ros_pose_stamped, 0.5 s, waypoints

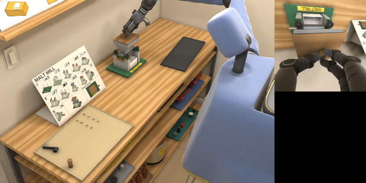R 900 -560 259, 47 24 -85, -1 96 27, 4, tips 0 -13 175, 15 17 178, -15 10 177. Base. Camera -146 1031 1297, 41 -67 -63, -85 -53 1
pose: {position: {x: 0.8996, y: -0.5597, z: 0.2587}, orientation: {x: 0.028, y: 0.962, z: 0.133, w: 0.239}}
gripper: {position: 0.0041}
thumb: {thumb_x: 0.0000, thumb_y: -0.0133, thumb_z: 0.1749}
index: {index_x: 0.0152, index_y: 0.0168, index_z: 0.1778}
middle: {middle_x: -0.0152, middle_y: 0.0099, middle_z: 0.1768}
base: {forward: 0.0000, left: 0.0000, turn_left: 0.000}

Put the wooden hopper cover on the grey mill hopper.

pose: {position: {x: 0.8985, y: -0.5580, z: 0.2573}, orientation: {x: 0.028, y: 0.961, z: 0.133, w: 0.239}}
gripper: {position: 0.0000}
thumb: {thumb_x: 0.0000, thumb_y: 0.0047, thumb_z: 0.1669}
index: {index_x: 0.0152, index_y: -0.0082, index_z: 0.1658}
middle: {middle_x: -0.0152, middle_y: 0.0007, middle_z: 0.1726}
